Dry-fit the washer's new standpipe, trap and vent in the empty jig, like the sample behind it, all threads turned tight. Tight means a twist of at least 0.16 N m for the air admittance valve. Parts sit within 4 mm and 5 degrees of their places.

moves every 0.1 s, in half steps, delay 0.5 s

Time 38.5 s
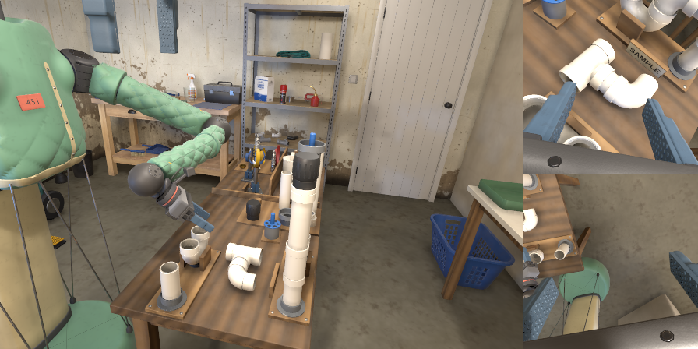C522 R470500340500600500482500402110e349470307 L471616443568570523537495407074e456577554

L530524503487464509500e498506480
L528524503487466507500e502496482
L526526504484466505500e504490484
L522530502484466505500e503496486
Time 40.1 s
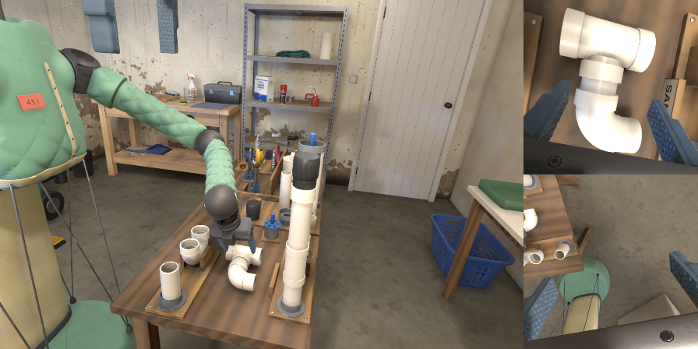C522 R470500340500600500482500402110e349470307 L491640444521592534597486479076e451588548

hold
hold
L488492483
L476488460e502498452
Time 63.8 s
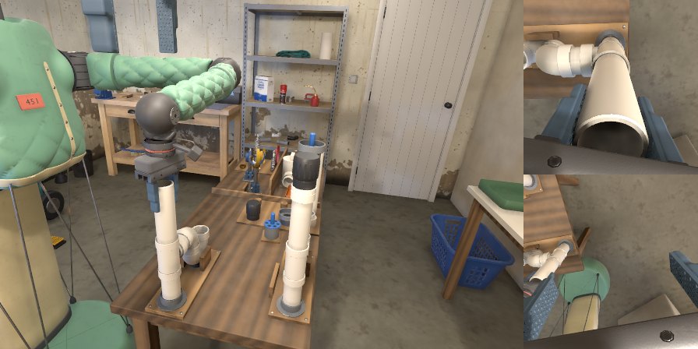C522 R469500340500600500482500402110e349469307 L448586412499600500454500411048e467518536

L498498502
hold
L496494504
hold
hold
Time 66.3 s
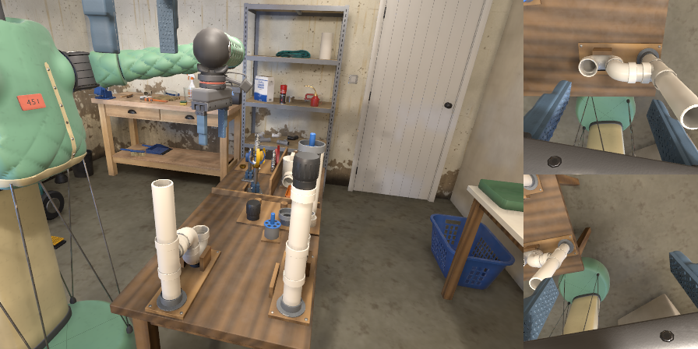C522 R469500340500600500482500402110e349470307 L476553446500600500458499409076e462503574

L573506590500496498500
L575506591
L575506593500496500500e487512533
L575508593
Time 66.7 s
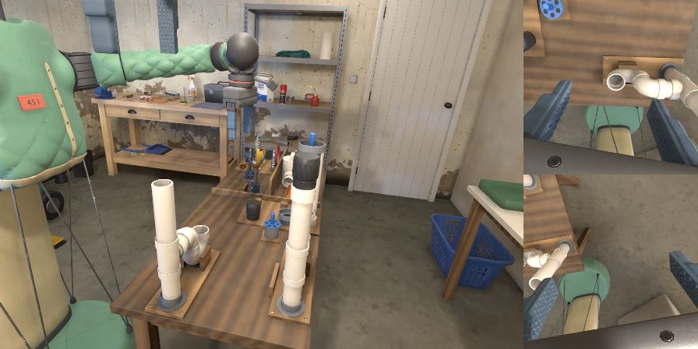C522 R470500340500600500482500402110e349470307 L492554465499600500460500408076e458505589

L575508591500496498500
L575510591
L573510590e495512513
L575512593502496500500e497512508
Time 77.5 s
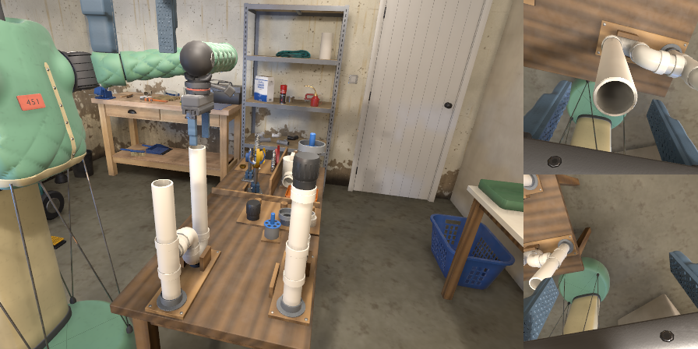C522 R469500340500600500482500402110e349470307 L462556463500600500479500402076e458504590

L581556553e496538520
L575560549500502498500
L575566551
L571566550500502498500
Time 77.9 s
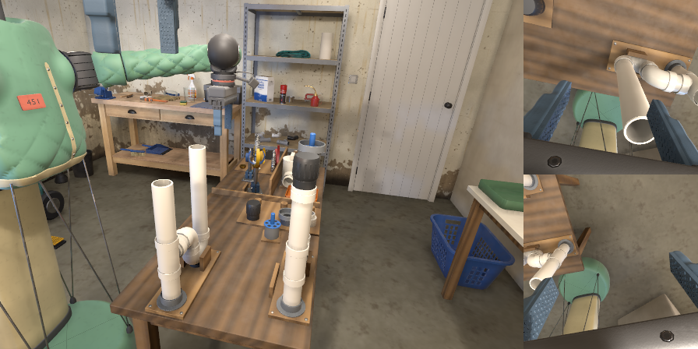C522 R470500340500600500482500402110e349470307 L480557474499600500477500403076e455506598

L571570548500502498506
L573570547500502498500e504536496
L571570548500502500500
L571568548500502500500
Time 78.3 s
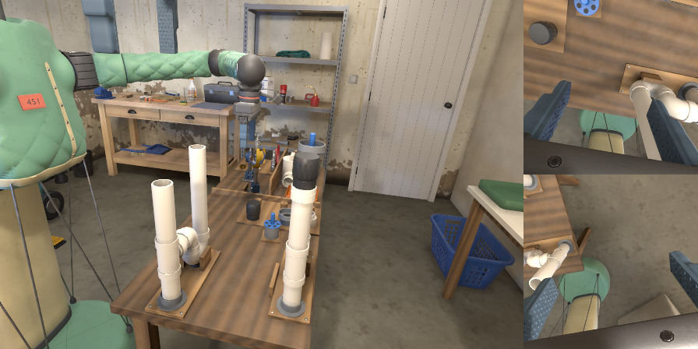C522 R470500340500600500482500402110e349470307 L497570484499600500476500403076e453513604

L571570548500502498500
L571574550500502498500
L571572550500502498500e512536475
L571570548500502498500e513534471
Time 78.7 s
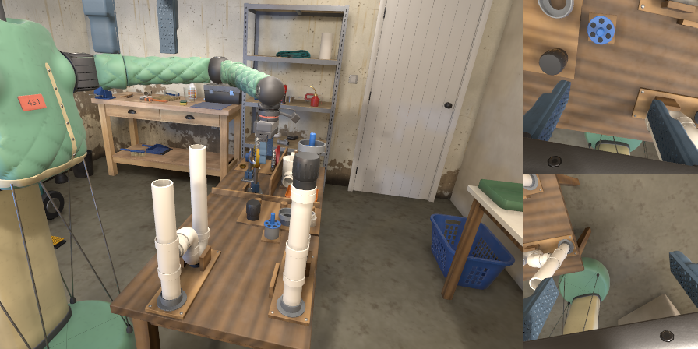C522 R470501340500600500482500402110e349471307 L513585494499600500474500403082e452520606

L571570546500502498500e513536469
L571578548e515552462
L570570544500502498500e514546459
L566574544e519544450
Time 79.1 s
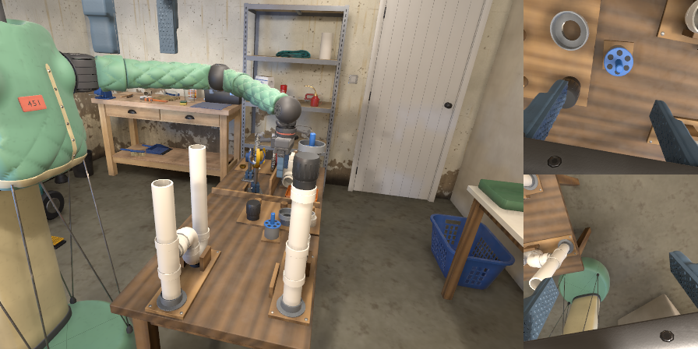C522 R470500340500600500482500402110e349470306 L528600503499600500473500404082e453528605

L562580542500502498500e519548446
L556584537
L547586530500502498500
L528574520
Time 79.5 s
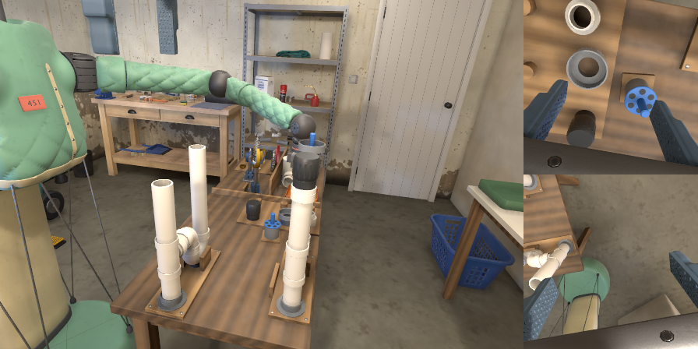C522 R470500340500600500482500402110e349470306 L543616513499600500472500404082e454535601

L513560511
L502530504
L498508500
hold
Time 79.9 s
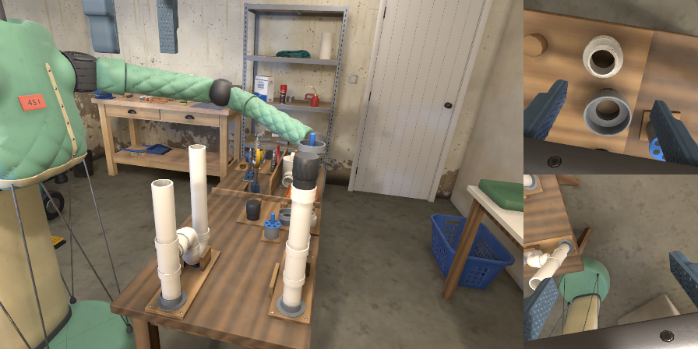C522 R470500340500600500482500402110e349471306 L556634520500600500470500404082e456544594

hold
L498516502
L498538502e508526461
L496554500
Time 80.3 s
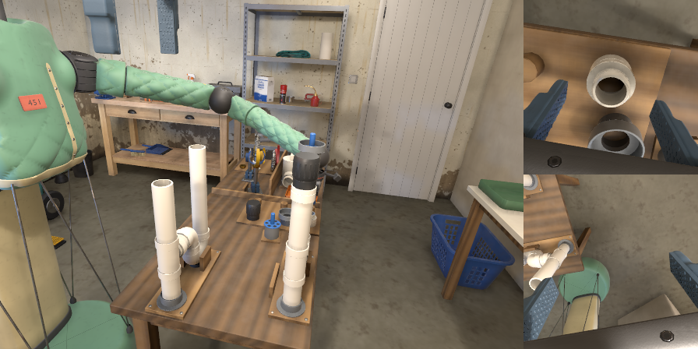C522 R470500340500600500482500402110e348471306 L558642521500600500470500405082e456549591

L498554502
L496550502
L496538502
L498522502
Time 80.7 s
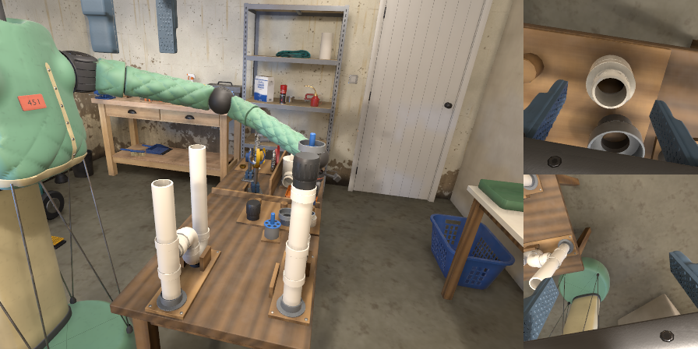C522 R469500340500600500482500402110e349471306 L557646521500600500470500405082e457550590

L498510502
hold
hold
L498498502500500500460
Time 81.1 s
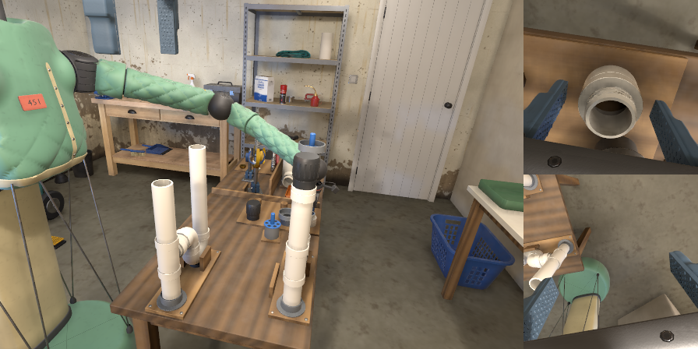C522 R470500340500600500482500402110e349470306 L557657521500600500470500405082e456556586

L498498502500500500460
L498498502500500500460
L498498502500500500460
L496498502500500500490
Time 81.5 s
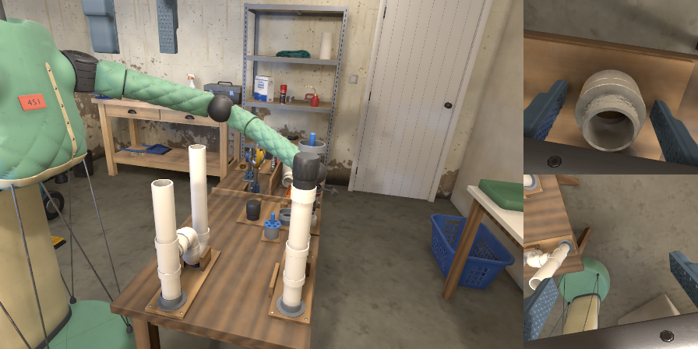C522 R469500340500600500482500402110e349471306 L557658521500600500470500405082e456557586

L496498502500500500490
L498498502500500500490
hold
hold
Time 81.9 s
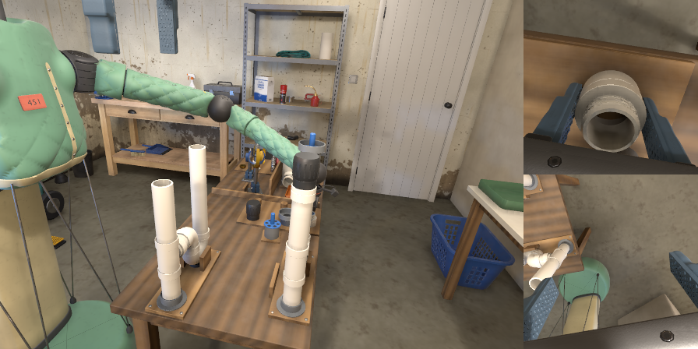C522 R470500340500600500482500402110e349470306 L557659521500600500470500405056e456557586

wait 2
L498474502
L496446500e507480491
L497418494500502500500e510462495
L493404487
L479400470498506500500
L464400455498508500500
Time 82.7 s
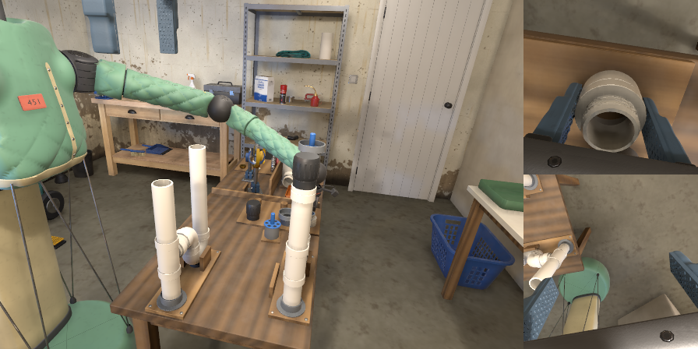C522 R470500340500600500482500402110e349471306 L557657521500600500470500405056e456557586

L451412446500508502500e506466495
L442416443500508502500e509466491
L438420441500508500500e507466493
L434422440500508500500e507472491
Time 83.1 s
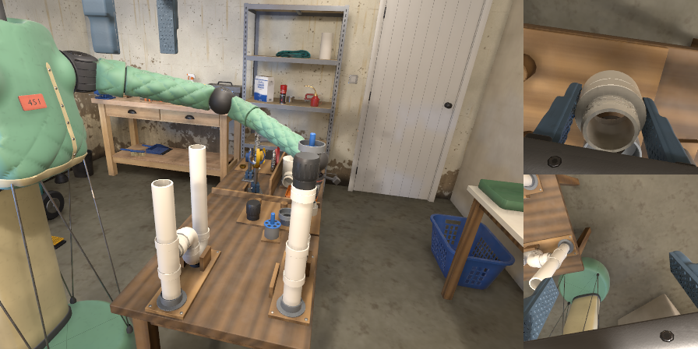C522 R469500340500600500482500402110e348471306 L555639518500600500468500405056e457547591

L434426442500508502500e509476485
L432426440498508502500e510476481
L430430438500508500500e510478479
L430430436500508500500e512478475
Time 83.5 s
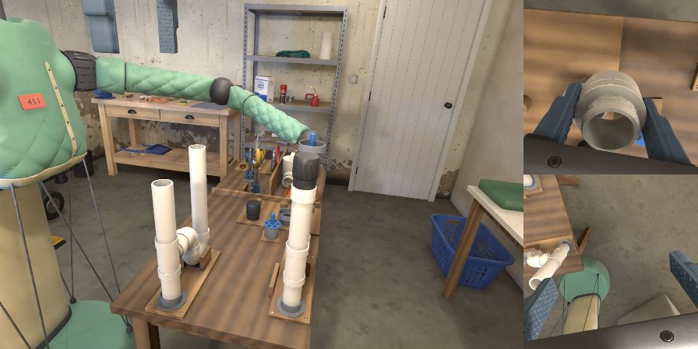C522 R470500340500600500482500402110e349470306 L544622506501600500462500407056e457537595

L428434438500508502500e513478471
L428432436498508502500e512476473
L426432437498508500500
L426434437500508500500
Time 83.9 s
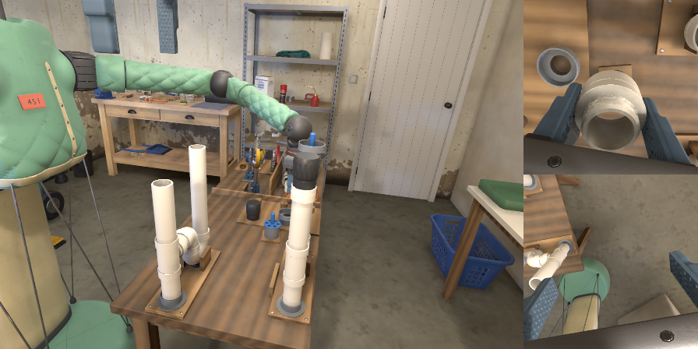C522 R470500340500600500482500402110e349470306 L531607493501600500457500410056e457530596

L426438437500508502500
L423438433500508502500e516480454
L426440435500508500500e516478452
L425440433500508500500e517474444
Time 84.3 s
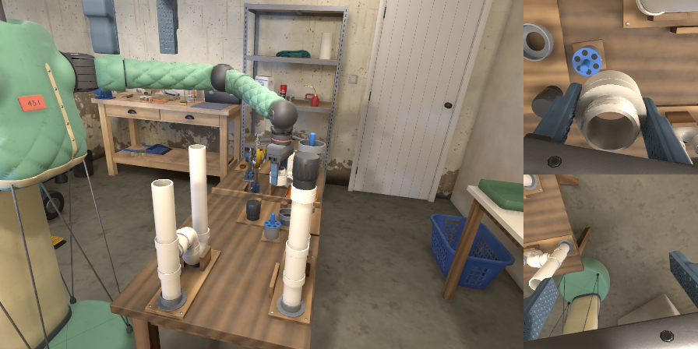C522 R470500340500600500482500402110e349471307 L516594480500600500452500412056e458524593

L425448433500508500500e517478440
L423446431498508500500e516478436
L423450433498508502500
L423450431498508502500
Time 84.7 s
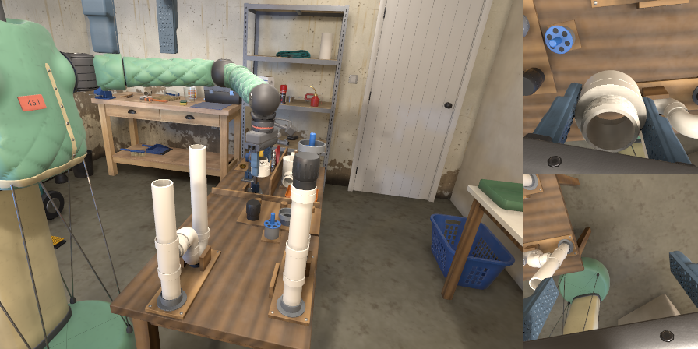C522 R470500340500600500482500402110e349470307 L500581466500600500447500415056e460518586

L423454429500508500500
L421456425500508500500e513478420
L421460425500508500500
L421464425500508500500
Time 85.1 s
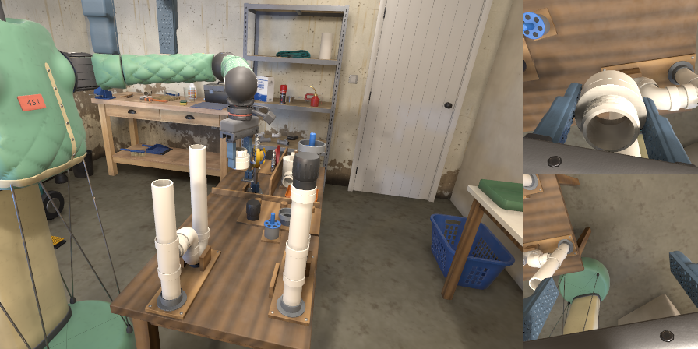C522 R470500340500600500482500402110e349470307 L483570449500600500442500419056e463512576

L420474421500508500500
L422484421498508500500
L429500426498506500500e504506411
L440516437500504500500e501508420
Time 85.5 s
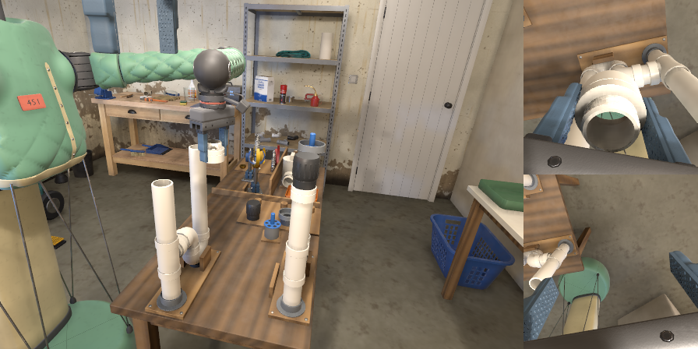C522 R470500340500600500482500402110e349470307 L469562435500600500438500422056e465507562

L458530460500504500500
L476538480
L492524497
hold
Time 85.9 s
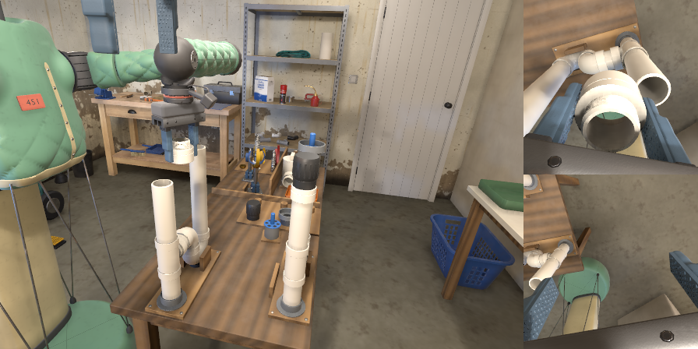C522 R470500340500600500482500402110e349470307 L453560418500600500434500425056e466505544

hold
hold
hold
hold
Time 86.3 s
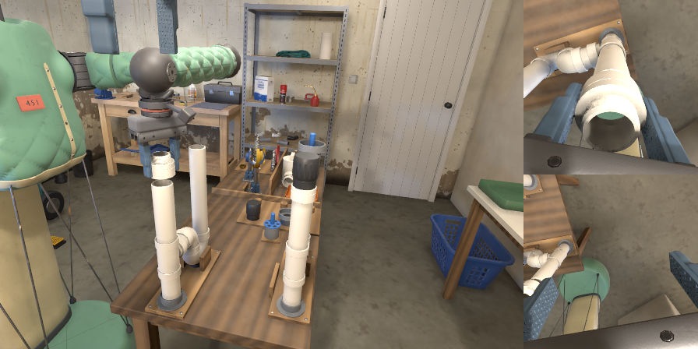C522 R470500340500600500482500402110e349470307 L448566412500600500432500426056e466508537

L498510502
L498522502500500502500
L498528502
L498526502
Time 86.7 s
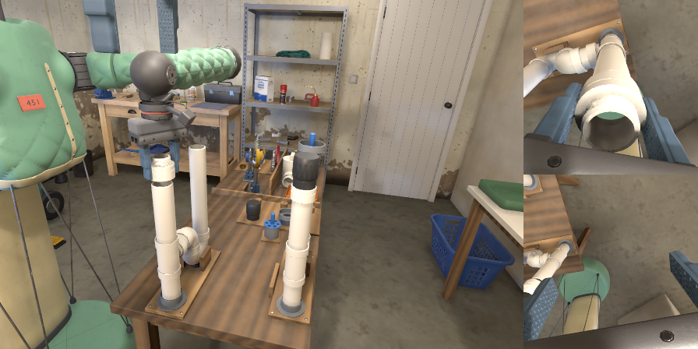C522 R469500340500600500482500402110e349470307 L448566412500600500432500426056e466508537

L498524502
L498524502
L498526502
L498526504
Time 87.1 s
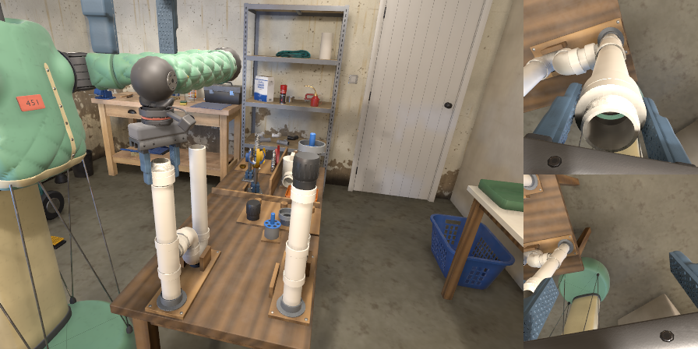C522 R470500340500600500482500402110e349470307 L448570412499600500432500426056e466511537

L498518504
hold
hold
L500506502e499502490
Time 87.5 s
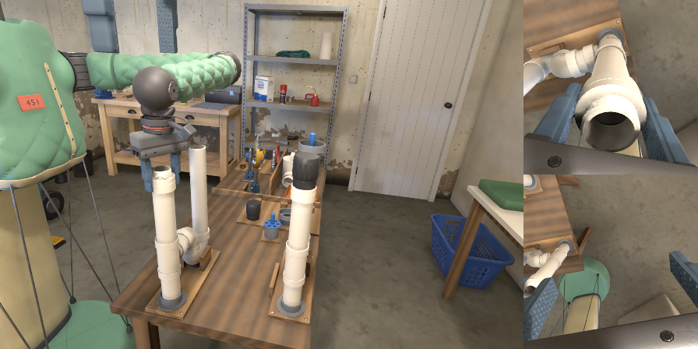C522 R469500340500600500482500402110e349470307 L448575412499600500432500426056e467513537

L498500502500500500525e499500490
L498498502
hold
L496494504
hold
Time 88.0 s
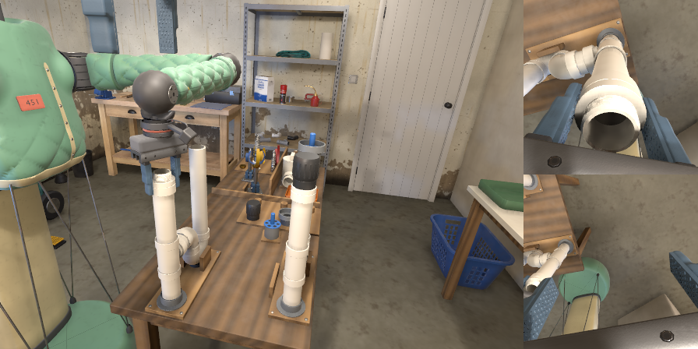C522 R469500340500600500482500402110e349470307 L448575412500600500432500426056e466513537

hold
hold
hold
hold
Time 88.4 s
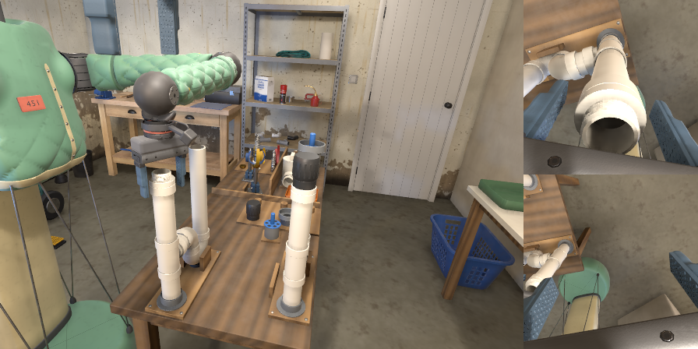C522 R470501340500600500482500402110e349471307 L448576412499600500432500426081e466513537

R491516515504504504476 L498470502
R481534530511510507500 L498440502
R473546537517516512500e511520493 L501418506500498500500
R473546537523520514500e513522493 L503418514500496500500
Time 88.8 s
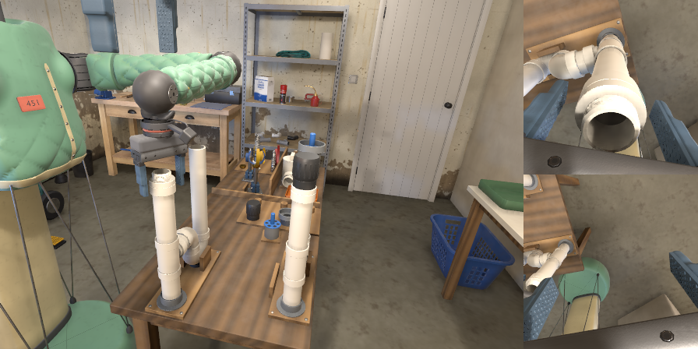C522 R469500340500600500482500402110e349470307 L448575412500600500432500426081e466513537

R473548535526522516500 L517424535500488500500
R475550534526524518500 L530442562500478500500
R475546536526524518500 L546464584500470500500
R475546536526524518500 L553488597500466500500e496500587
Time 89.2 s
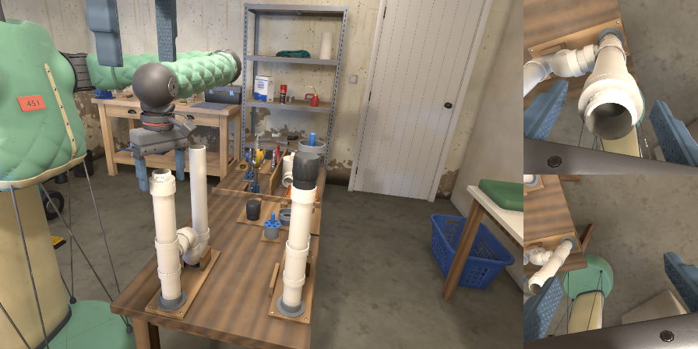C522 R468505344497600505478504403086e349473306 L448568412500600500432500426081e466508537

R473548535528524518500 L556512603500462500500e494512591
R475548530528522518500 L549528598500462500500e494524583
R475548528528524518500 L547540594500462500500e491532581
R475548528526524518500 L545548590500464500500e489532577
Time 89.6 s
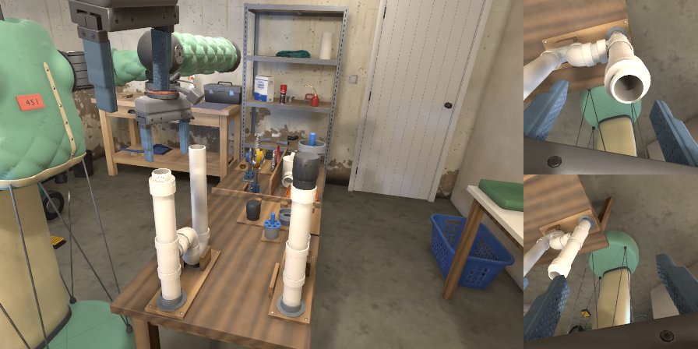C522 R463516350487596524461518410086e348479303 L452554420500600500441500419081e465502549

R475548528526524518500 L545554592500462500500
R477546530526524518500 L543556592500462500500
R477546532526524518500e497534492 L541560591502462500500
R479546532528524518500e495532492 L539562591502462500500
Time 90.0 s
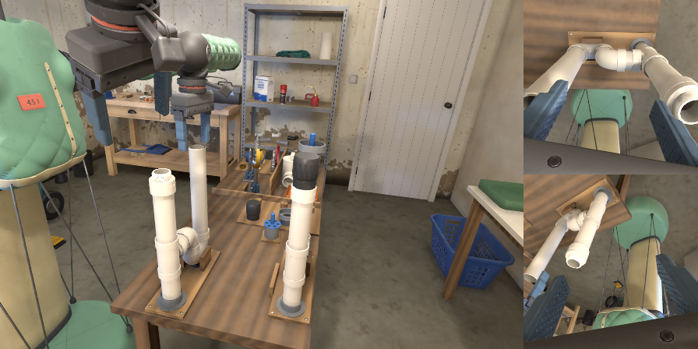C522 R458527357481587545444528422086e344487299 L464558441499600500465500406081e463504570

R479546530528524518500 L536562589500462500500
R479546530526522518500 L534562589500464500500e477536560
R479544530526522518500 L534562587500464498500e475530559
R479544532526524518500 L535566591500462498500
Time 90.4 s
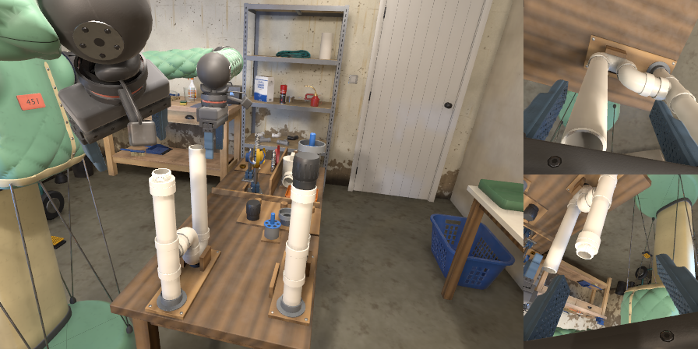C522 R453538362481575564427533440086e339495296 L474570459499600500491500400081e460511588

R479546532526524518500 L533568591500462500500
R481540534526524518500 L530562590500464500500
R483542536528524518500 L531568592500462500500e472532547
R485540538526524516500e500524498 L530566590500462498500
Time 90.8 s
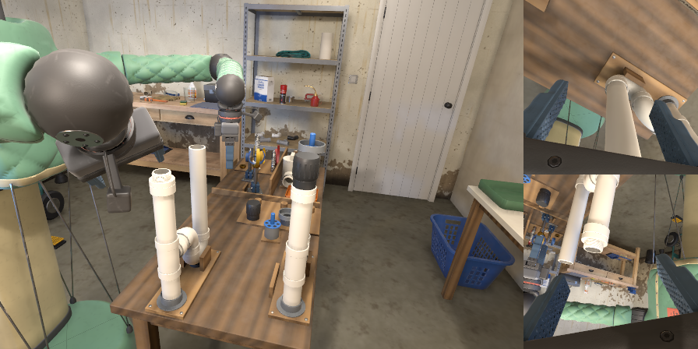C522 R449548369484559579415532459086e334503293 L482583477499600500518500402081e454517603

R487538537526524518500 L528566588500462500500
R488536541526524518500 L526568586500464500500
R488538545526524518500 L526576586502462500500
R492530549526524516500 L524576580502462498500
